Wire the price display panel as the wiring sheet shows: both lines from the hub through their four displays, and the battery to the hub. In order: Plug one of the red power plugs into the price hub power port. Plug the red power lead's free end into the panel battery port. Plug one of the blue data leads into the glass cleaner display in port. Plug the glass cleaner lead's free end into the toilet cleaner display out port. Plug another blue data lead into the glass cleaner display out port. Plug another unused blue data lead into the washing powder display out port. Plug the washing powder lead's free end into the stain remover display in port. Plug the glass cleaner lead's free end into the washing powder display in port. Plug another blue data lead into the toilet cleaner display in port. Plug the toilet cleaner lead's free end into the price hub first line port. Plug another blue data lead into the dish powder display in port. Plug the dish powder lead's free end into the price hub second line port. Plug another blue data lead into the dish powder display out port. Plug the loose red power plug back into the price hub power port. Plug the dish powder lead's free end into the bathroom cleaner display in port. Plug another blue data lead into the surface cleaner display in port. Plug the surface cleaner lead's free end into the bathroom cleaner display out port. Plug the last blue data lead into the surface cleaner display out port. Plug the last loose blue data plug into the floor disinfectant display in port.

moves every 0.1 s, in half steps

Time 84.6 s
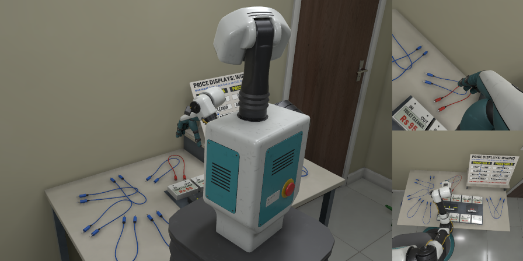C525 R495661580500600500430500571096t515488623i521606624m504606625r487607622l472604602e547668520

R500496497
Rm500498500
Ri498500500m500481499r500489501l500498501
Ri496500500m500456485r500458494l502476507
Ri495500500m502445462r502437467l506446496
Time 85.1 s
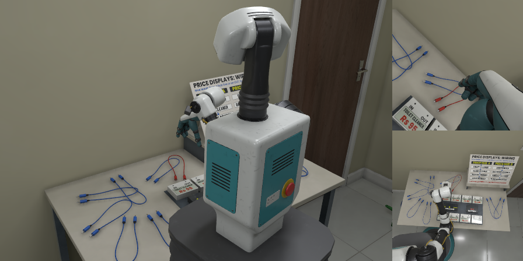C525 R495661580500600500430500571085t515488623i518605624m504571617r487576620l473588608e548668520

Rm502460457r503451448l507440468
Ri498500500m502484470l505463455
Rm501496488l501490465
Rm500499494l500500486
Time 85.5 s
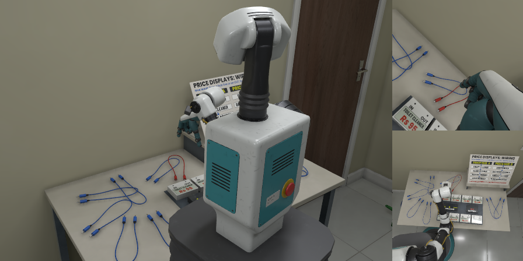C525 R495661580500600500430500571072t515488623i515605624m506544579r490540571l478538564e548668520

Rm500500495r500500495l500501495
R498498499l501501497
R497502500501494498500l501500498
R493506505505484497500l500500499
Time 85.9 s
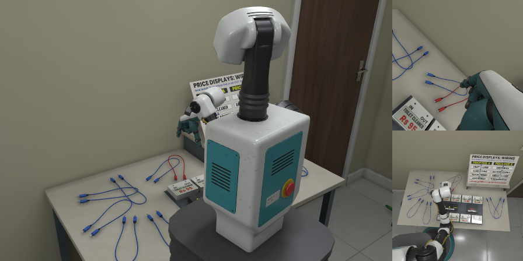C525 R495662581501600500428500569072t515488623i515606624m506544574r490540566l479539560e548668520

R489512511508476493500
R485518519510468490500
R483522525513460490500
R482526529516454490500
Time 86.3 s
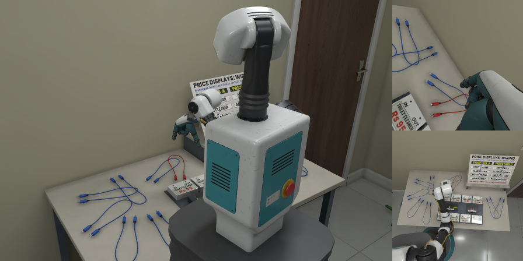C525 R492666585506600507415501553072t515488623i515606624m506544574r490540566l479539560e548667522

R481528531517452491500
R482530532519452492500
R484530530519454495500
R485526529518456496500
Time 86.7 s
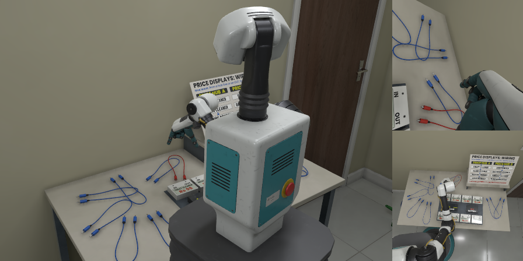C525 R488673594506597524401502517072t515488623i515606624m506544574r490540566l479539560e548665525

R486522527518460496500
R489520524517468498500
R492516517513476500500
R494508511509484502500
